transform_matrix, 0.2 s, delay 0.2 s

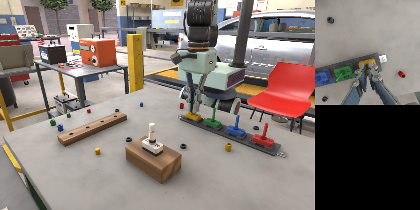R 393 189 937, 0 0 -100, 0 -100 0, 6. Base. Camera 917 512 1201, -67 -63 -39, -68 73 -1
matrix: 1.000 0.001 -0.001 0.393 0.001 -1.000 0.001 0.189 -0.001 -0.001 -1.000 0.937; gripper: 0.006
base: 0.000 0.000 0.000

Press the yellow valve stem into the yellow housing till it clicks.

matrix: 1.000 0.001 0.000 0.393 0.001 -1.000 0.002 0.189 0.000 -0.002 -1.000 0.918; gripper: 0.000
